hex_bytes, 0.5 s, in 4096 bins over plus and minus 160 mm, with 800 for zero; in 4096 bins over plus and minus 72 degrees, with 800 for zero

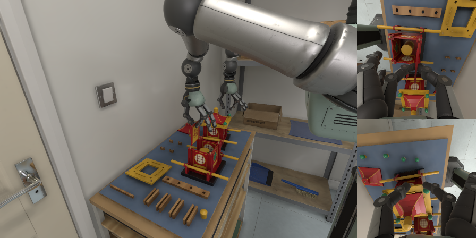R 269 364 1019, -1 100 0, 86 1 -51, 26, tips 0 -23 145, 23 102 129, 0 21 147, -23 103 129. L 56 325 714, 5 100 -3, -85 6 52, 0, tips 0 8 144, 23 -78 145, 0 -7 146, -23 -78 145. Base. Camera 556, -2 39 92, 100 5 0

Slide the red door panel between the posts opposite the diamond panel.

800800800800800800CBB80080080080080080080080080080080080080680A89B80B801800FFF800800800800800800800800800800800800800800800
